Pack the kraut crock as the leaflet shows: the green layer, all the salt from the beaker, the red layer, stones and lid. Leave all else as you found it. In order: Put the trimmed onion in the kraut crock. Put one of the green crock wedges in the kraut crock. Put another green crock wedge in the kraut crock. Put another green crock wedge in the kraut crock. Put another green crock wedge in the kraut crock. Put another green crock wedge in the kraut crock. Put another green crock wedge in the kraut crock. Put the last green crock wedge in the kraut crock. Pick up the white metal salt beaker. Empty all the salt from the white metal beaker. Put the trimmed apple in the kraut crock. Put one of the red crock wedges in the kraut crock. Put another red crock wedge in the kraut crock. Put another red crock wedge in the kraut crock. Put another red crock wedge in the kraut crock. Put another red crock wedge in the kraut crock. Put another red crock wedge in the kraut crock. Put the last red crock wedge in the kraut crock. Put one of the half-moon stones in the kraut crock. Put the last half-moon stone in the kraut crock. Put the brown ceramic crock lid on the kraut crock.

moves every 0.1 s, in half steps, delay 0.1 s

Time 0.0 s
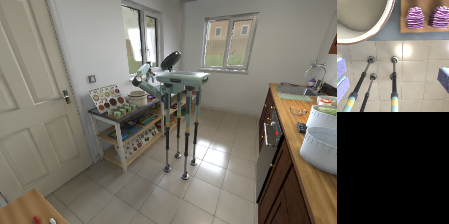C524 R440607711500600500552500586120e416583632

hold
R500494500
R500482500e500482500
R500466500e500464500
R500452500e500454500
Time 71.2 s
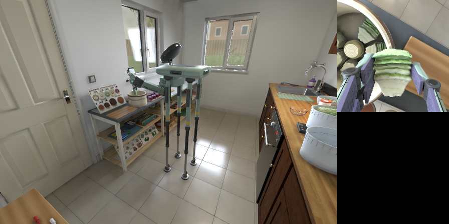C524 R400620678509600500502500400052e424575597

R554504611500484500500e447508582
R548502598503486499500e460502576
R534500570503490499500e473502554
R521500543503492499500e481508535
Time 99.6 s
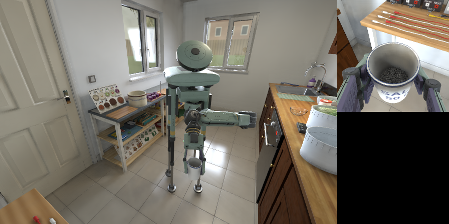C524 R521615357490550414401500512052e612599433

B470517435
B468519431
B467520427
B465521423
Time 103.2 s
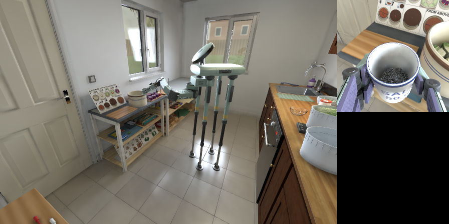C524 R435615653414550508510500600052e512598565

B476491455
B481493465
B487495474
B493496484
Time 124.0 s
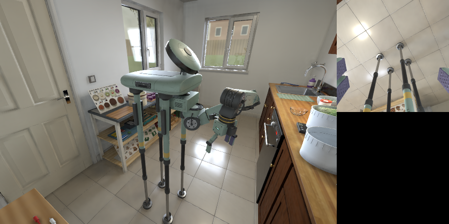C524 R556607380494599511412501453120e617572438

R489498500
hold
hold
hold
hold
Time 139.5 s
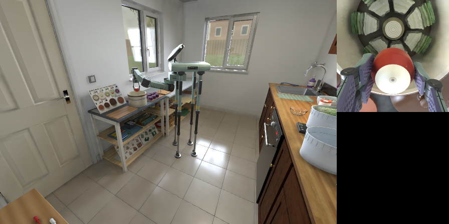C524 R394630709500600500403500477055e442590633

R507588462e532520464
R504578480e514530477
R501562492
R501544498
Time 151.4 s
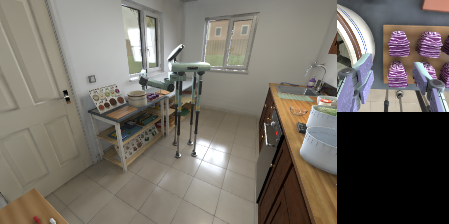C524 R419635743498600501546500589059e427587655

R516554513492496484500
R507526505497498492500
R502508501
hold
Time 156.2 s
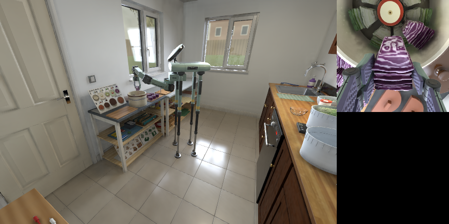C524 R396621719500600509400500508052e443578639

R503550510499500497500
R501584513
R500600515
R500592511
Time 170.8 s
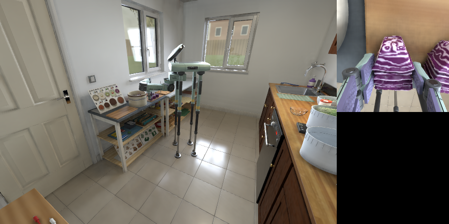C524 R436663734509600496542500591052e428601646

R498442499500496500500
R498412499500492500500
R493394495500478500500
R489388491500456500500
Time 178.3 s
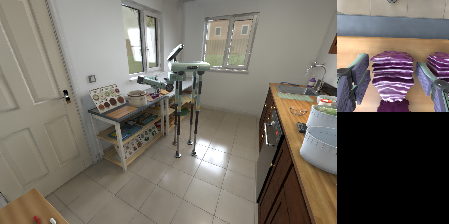C524 R457663770508600496453500412066e415591690

hold
hold
hold
hold
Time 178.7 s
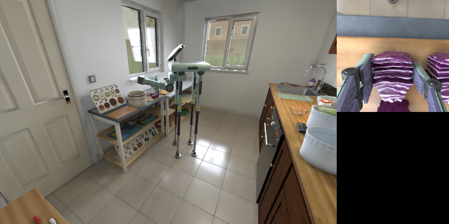C524 R457663770508600496453500412053e415591690

hold
R500488500
R500466500
R494438493500502500500e506482485
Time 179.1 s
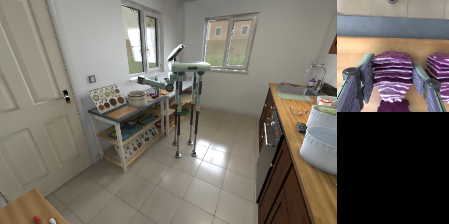C524 R457661770508600496453500412052e416589690

R484412481500510500500
R467410460500522500500
R450420438498536499500
R438430425498544499500
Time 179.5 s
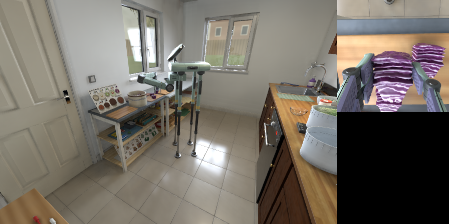C524 R451643764507600496443501418052e419586678

R433434421498548499500e515520422
R434436419497548501500e526500422
R432436418497548501500e536482424
R430440417497548501500e546466424
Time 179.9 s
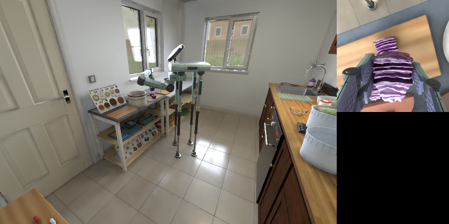C524 R437629747506600494418501442052e424586661

R427452414497548501500e555464423
R423466408499548502500e553482424
R422484405500548500500e551494428
R420496405500548500500e555490434
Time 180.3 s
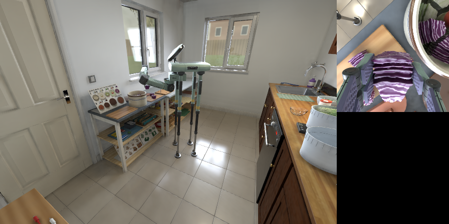C524 R422620728503600492403501474052e435582645

R420502405499548502500e554492442
R420502405499548502500e546500452
R420502405499548502500e540502460
R422502405499546502500e535502467
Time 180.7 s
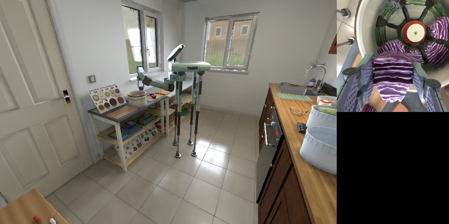C524 R405620708500600492400501510052e445582634

R425504409498544504500e527510472
R433504421499540502500e523500481
R452502443497528501500e517492490
R472500467497516501500e509496495
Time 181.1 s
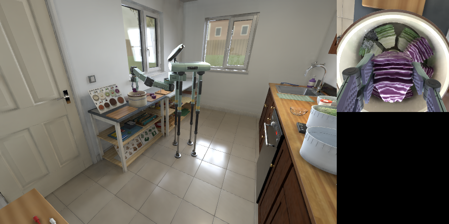C524 R390620690498600493408501539052e450582630

R487500484499508502500e503500497
hold
hold
hold
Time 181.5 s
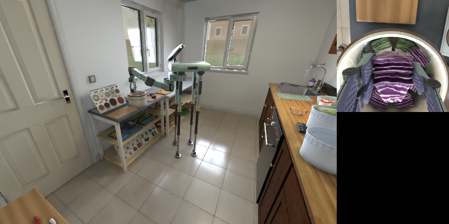C524 R387620687496600492410500544052e451582629

R496524498
R494552493
R494582489
R494602489
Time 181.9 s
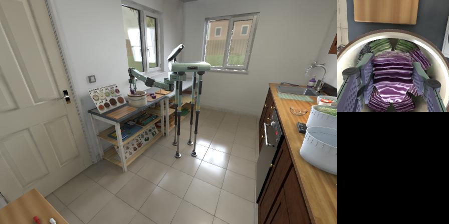C524 R387628686496600492410500544052e450587627

R497596492
R499576497
R500554500
R500540500
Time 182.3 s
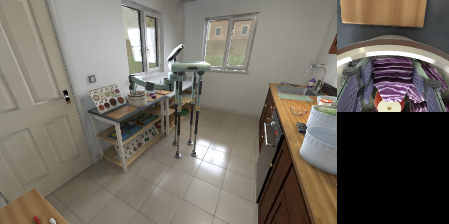C524 R386647685496600492410500544052e450596624

R500522500
hold
hold
R500502500500500500500
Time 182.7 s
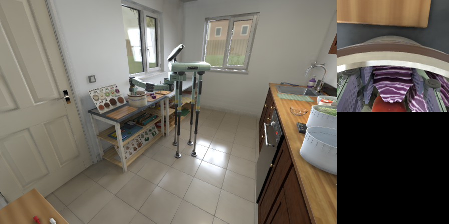C524 R386651685496600492410500544052e450597624

hold
hold
hold
R500502500500500500510
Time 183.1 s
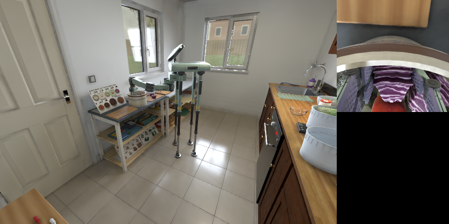C524 R386651685496600492410500544052e450597624

R500502500500500500507
hold
hold
R500498500
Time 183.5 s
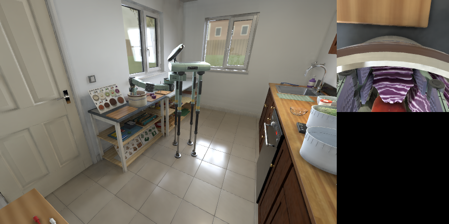C524 R386651685496600492410500544059e450597624

R500482500
R500458500
R502430505
R508410512
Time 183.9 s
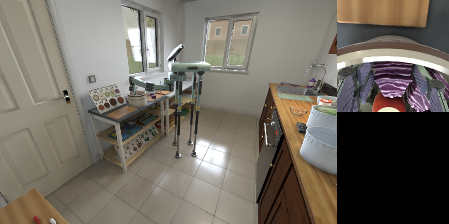C524 R386645685496600492410500544059e450593625

R520408530500490500500
R537418552500478500500
R556448573500464500500
R569482589500452500500
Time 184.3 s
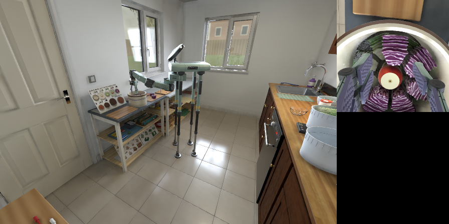C524 R392627693496600492406499534059e450582630

R577500597501444498500
R579504602501440498500e469476544
R576504598501442498500e459490546
R576504598501442498500e452500549
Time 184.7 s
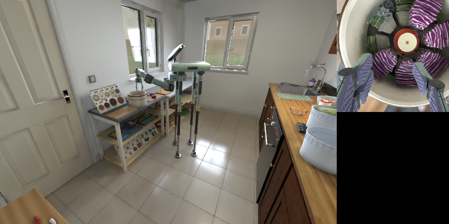C524 R408626714500600491400499493059e444576639

R575506596501442498500e449504555
R579514597501442498500e444512563
R574530593502444501500e446518564
R570548592502442501500e443528570
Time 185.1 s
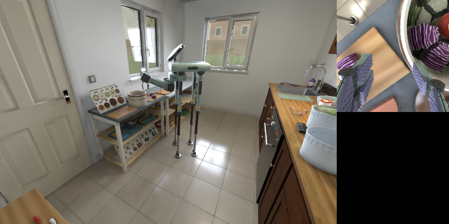C524 R425628735504600491412499452059e433577653

R562560582503444499500e452526569
R559568576501444498500e452534569
R547556558501456498500e463534554
R533540542503470499500e478518537
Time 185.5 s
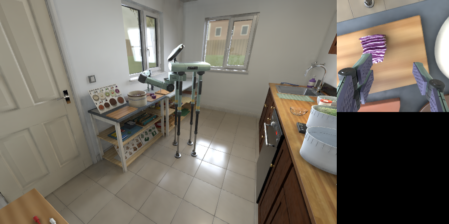C524 R438641751507600493438499422059e423583667

R517522522503484499500
R506508507502494501500
hold
hold
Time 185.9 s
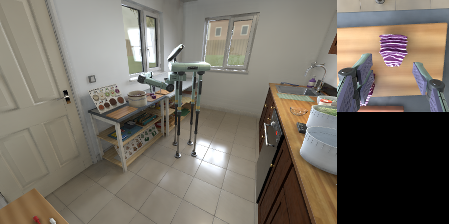C524 R442645755507600495447499415059e422583669

hold
hold
R509514495500500500509
R520530489
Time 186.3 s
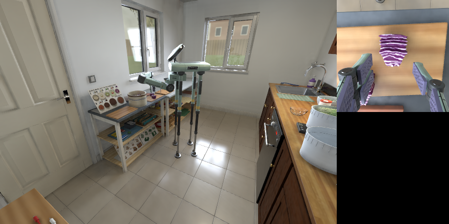C524 R442646755507600495446500416059e422584669

R523542486500502500500
R523548486
R515550489
R506548496
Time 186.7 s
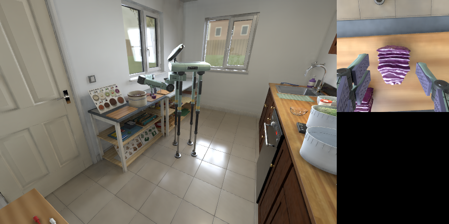C524 R447656752507600495446499416068e421587668

R502542501
R500534500
R500518500
hold
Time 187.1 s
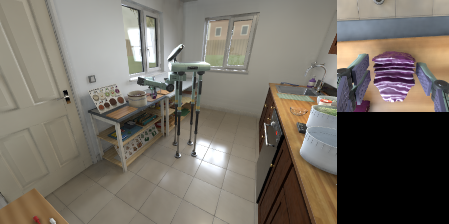C524 R447663752507600495446500416068e420590669

hold
R500500500500502500472
hold
hold
hold
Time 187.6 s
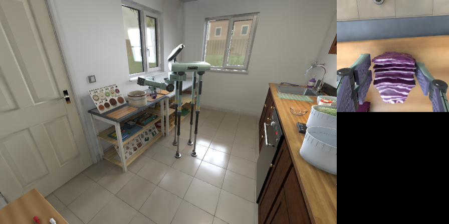C524 R447663752507600495445500416056e420590669

hold
hold
hold
hold
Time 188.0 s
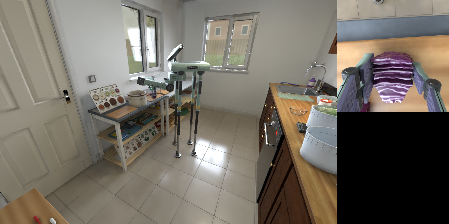C524 R447663752507600495445499416053e420590669

R500496500
R500476500
R499450497
R492420488500502500500e516476476
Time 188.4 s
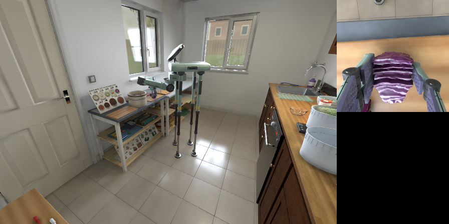C524 R447658752507600495445500417052e421587668

R482398475500506500500e523476464
R468394457500514500500
R458400439498520499500
R454406429498524499500
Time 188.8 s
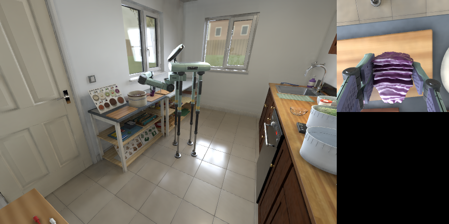C524 R440636743507600495438500422052e427583657

R451414426498524499500
R443430418498524499500e538502440
R436450409498524499500e549496434
R433474401498522499500e561488430
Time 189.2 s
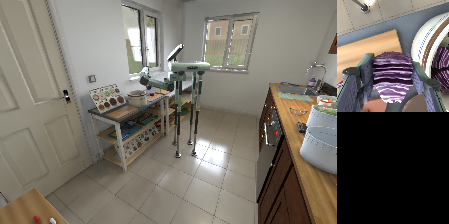C524 R428621726506600494425501434052e436584643

R430494396497522501500e571482432
R429502395499522502500e568492439
R429502395499524502500e564490450
R430502398499524502500e549502460
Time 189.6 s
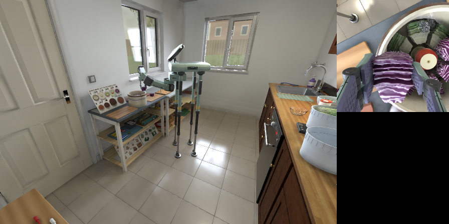C524 R414620704505600493415501448052e450582630

R433502401499522502500e541502469
R449504425498516499500e534490481
R465502449497510501500e521490491
R481500473e509498495
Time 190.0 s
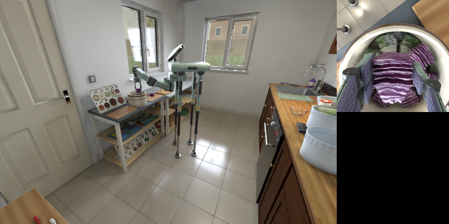C524 R402620687505600492409501459052e457581625

R493500491499502502500e503500497
hold
hold
R502524496
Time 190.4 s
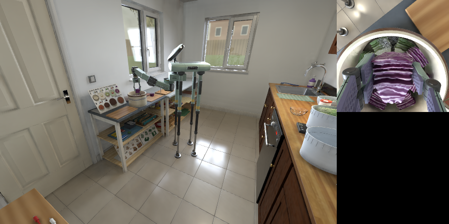C524 R402620686504600492409500459052e457581625

R504552491
R505582487
R505598487
R504592491
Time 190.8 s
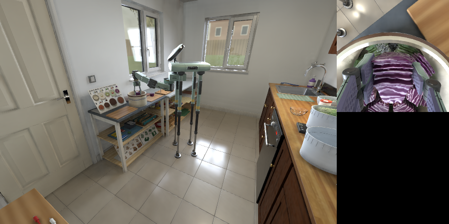C524 R402637684504600491409500459052e458589621

R501572498
R502556501
R502540501
R500522500
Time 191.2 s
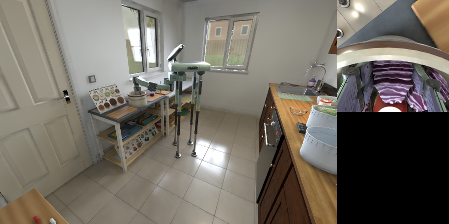C524 R403650683504600492409500459052e458595619

hold
R500502500
hold
hold
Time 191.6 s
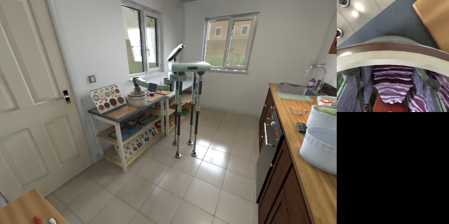C524 R403651683504600492409500459052e458596619

hold
hold
hold
R500502500500500500510
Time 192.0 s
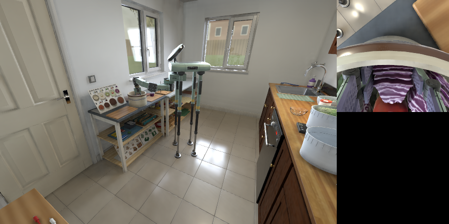C524 R403651683504600492409500459052e458596619

R500502500500500500507
hold
hold
hold
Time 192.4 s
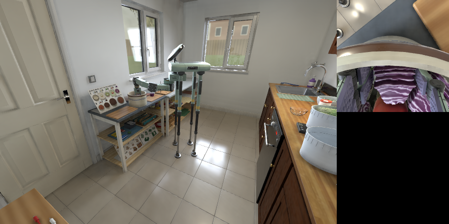C524 R403651683504600492409500459059e458596619

R500484500
R500462500
R497434503
R495412511
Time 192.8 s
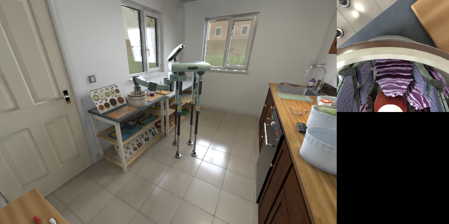C524 R403643684504600492409500459059e458592620

R502404533500498500500
R510416560500492500500
R520446588500486500500
R529480607501480498500
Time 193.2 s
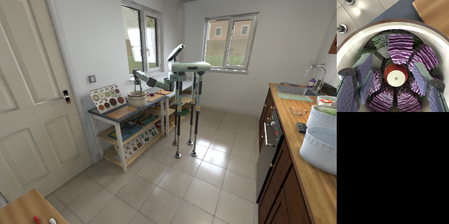C524 R404626695504600492411500454059e454581628

R536500618501478498500
R536504618500476500500e443478565
R536504618500476500500e432498570
R536504623501476498500e429504579
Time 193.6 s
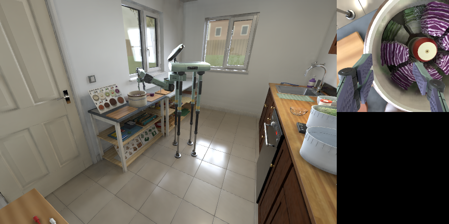C524 R412626721505600492420499440059e441576642

R534508622501476498500e430512586
R534512618502478501500e442506589
R536524618502478501500e440520592
R535536614502476501500e446522595
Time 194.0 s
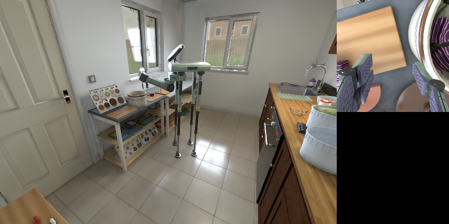C524 R420629746507600493432499427059e428578661

R533546613503476499500e456516597
R530546610502478501500e461526601
R533546609502478501500e463540601
R532548606502478501500
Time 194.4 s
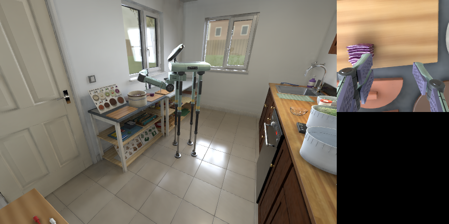C524 R427638770508600494445500416059e419584684

R525538586502482501500
R517526559502488501500
R508516534502492501500
hold
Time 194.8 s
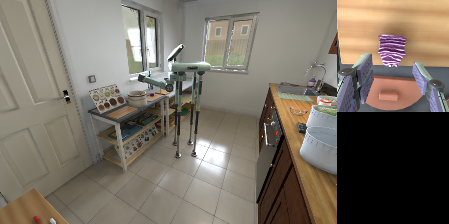C524 R431645784508600495454499411059e417585697

hold
hold
R500500500
hold
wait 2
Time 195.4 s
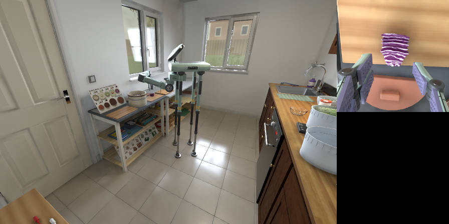C524 R431645784508600496454500411059e417585697

hold
hold
R509514495500504500509
R518528488500508500500
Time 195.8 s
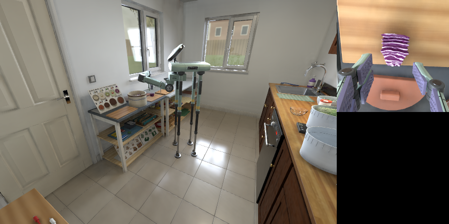C524 R431645784508600496454500411059e417586697

R522542483500512500500
R521548485500512500500
R515550491
R506548496
